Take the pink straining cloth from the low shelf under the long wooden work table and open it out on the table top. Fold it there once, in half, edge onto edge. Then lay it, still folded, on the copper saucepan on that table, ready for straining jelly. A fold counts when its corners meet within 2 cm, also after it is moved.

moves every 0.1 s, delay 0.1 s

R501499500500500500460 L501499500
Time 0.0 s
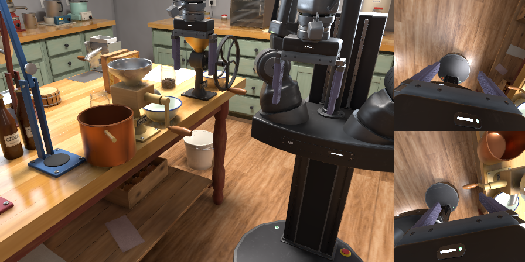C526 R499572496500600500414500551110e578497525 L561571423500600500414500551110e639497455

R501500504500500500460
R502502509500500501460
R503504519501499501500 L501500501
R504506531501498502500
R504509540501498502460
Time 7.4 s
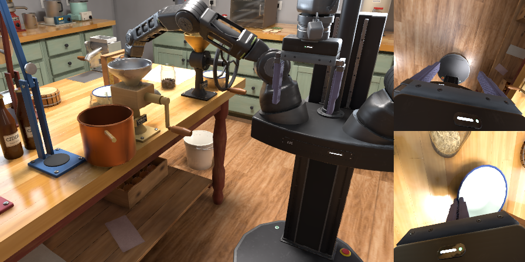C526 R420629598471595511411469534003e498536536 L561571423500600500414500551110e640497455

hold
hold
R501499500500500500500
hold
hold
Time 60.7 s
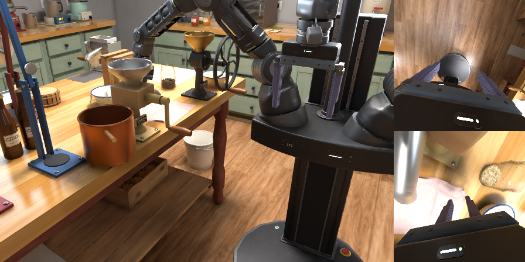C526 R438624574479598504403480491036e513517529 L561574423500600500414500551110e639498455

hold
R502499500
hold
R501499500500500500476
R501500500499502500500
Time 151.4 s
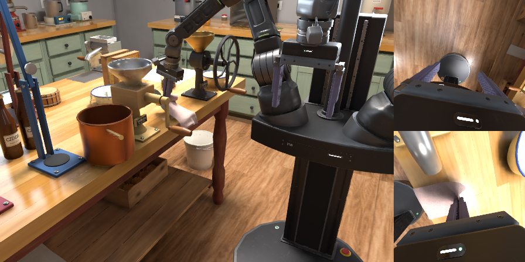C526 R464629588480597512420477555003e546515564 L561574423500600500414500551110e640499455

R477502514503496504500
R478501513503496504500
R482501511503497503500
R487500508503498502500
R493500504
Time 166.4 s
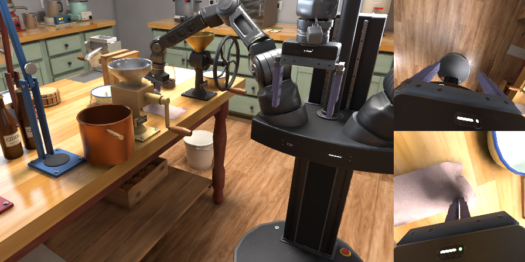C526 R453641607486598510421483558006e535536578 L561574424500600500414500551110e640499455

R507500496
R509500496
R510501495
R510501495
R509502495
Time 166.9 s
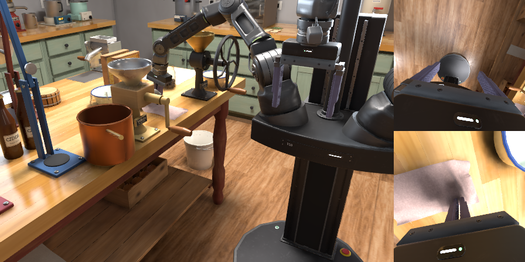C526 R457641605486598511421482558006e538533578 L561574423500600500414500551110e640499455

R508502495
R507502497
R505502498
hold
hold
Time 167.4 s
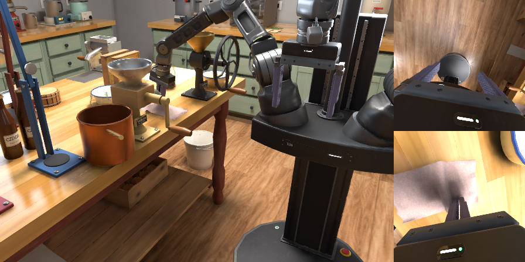C526 R459641604486598511421482558006e539531577 L561574423500600500414500551110e639499455

R501496500499501499500
R499491501498502498500
R493489507496503496500
R488491511495503494500
R487496514495503493500
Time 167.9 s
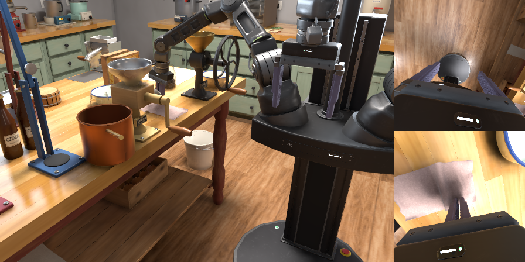C526 R457638606491599507422489562006e535536579 L561574423500600500414500551110e640499455

R488499513495503494500
R491502510497502496500
R495504507498502497500
hold
hold
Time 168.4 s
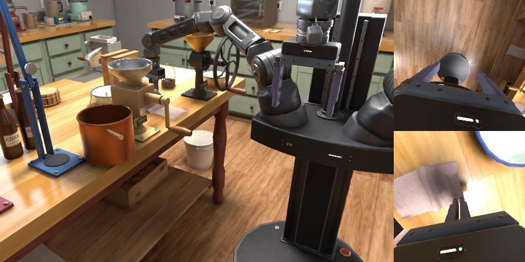C526 R452639612500600499424501565006e527547580 L561574424500600500414500551110e640499455

R501499500
hold
hold
hold
R501501499
R501503499
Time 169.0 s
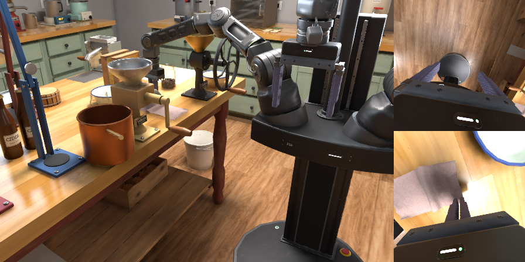C526 R452639612500600500424500565006e527547580 L561574424500600500414500551110e640499455

R501505500
R501506500
R500506500
R500505499
R501505499
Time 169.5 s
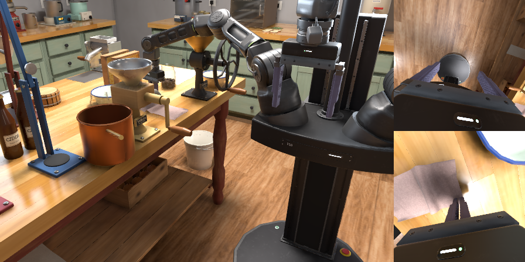C526 R452641612500600500424500566006e526549581 L561574423500600500414500551110e640499455

hold
R501504499
R501503499
hold
hold
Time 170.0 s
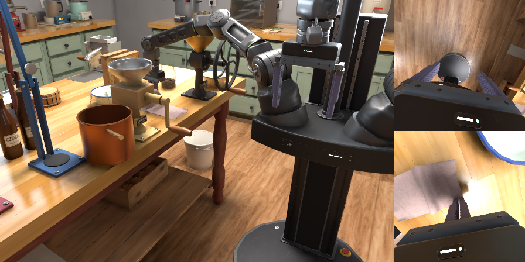C526 R452641612500600500424500566006e526549581 L561574424500600500414500551110e639499455

R500502499500499500500
R498502500
R496502501500498500500
R495502502500497500500
R494502502500496500500
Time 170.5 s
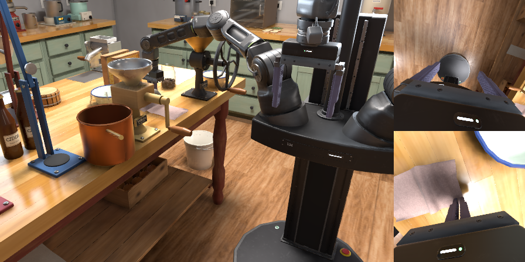C526 R450641612500600500422500563006e525551580 L561574423500600500414500551110e639499455

R493502503500496500500
R493502503500497500500
R493502502500497500500
R495502502500497501500
R497502501500497501500
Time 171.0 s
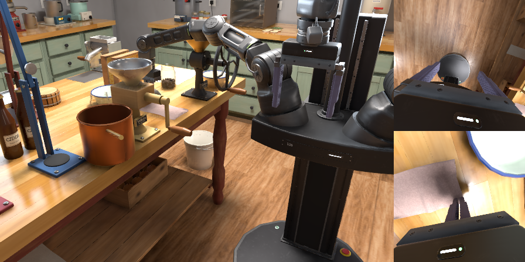C526 R446641614500600500419500558006e521555579 L561574423500600500414500551110e639499455

R498502501
R499503500
R500503500
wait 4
R500502500
hold
hold
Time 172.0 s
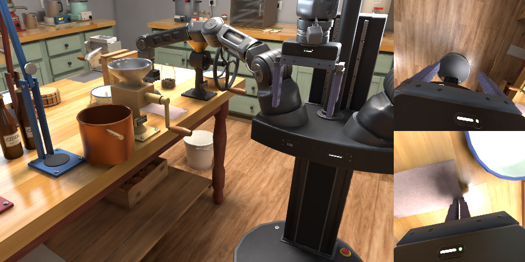C526 R445641614500600500418500557006e520556579 L561574423500600500414500551110e639499455

R501503499
hold
hold
hold
hold
R501502499
hold
hold
R501503500
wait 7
R501498499501500501500
R501492498502500502537
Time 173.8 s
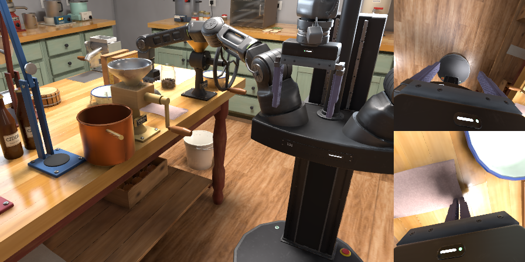C526 R445641614500600500418500557006e521555579 L561574423500600500414500551110e639499455

R502485496503500504500
R504479491503499505500
R505478483504498507500
R505481475505498508500
R503488472505499507500
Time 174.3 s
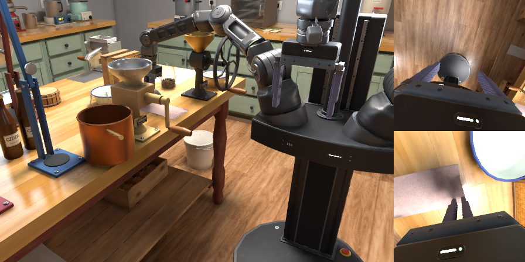C526 R447633609490599507418488555023e532538578 L561574424500600500414500551110e640499455

R501495472503499506500
R500500479502498504500
R500500486501499503500
R500500493
hold
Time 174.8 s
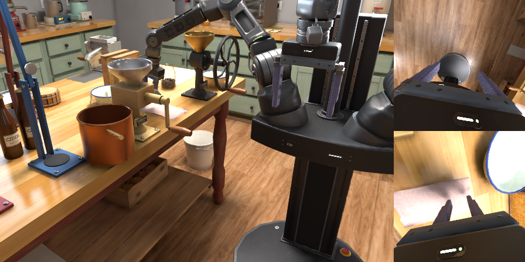C526 R447631598481597512418478553043e535530574 L561574423500600500414500551110e639499455

R501499499500499500500
hold
hold
R498501502499500499493
R495504505498500497500
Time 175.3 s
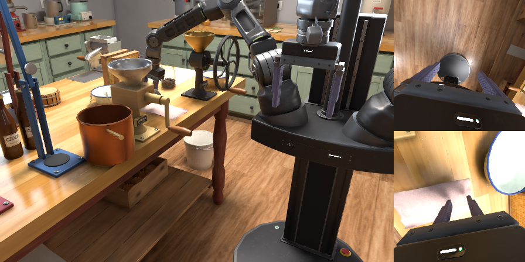C526 R446631598482598511418479552043e535531575 L561574423500600500414500551110e640499455

R490507508496501494500
R486510511495501491500
R485512512495500490500
R486511511495500491500
R491510508496500493500
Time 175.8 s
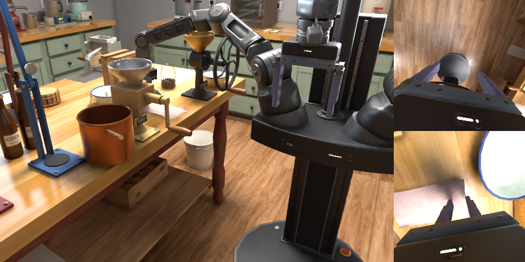C526 R440636603496600502416495554036e519551577 L561574424500600500414500551110e640499455

R495509504497500495500
R499507502499500497500
R500505501
R501503500
R501500500500500500500
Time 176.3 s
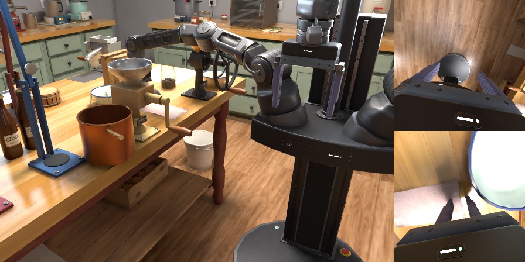C526 R437641605503600498416503554036e513559574 L561574423500600500414500551110e640499455

hold
hold
hold
R501500500
hold
R501500499
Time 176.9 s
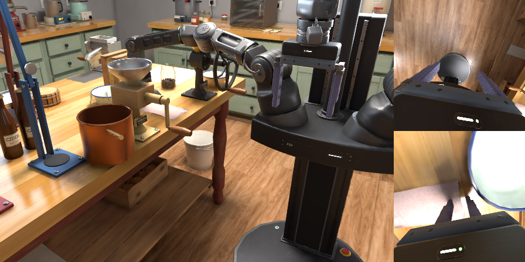C526 R437642605503600498416504554036e513560574 L561574423500600500414500551110e640499455

R501500499
R501500500
R501501500
hold
R501501500500500500463
hold
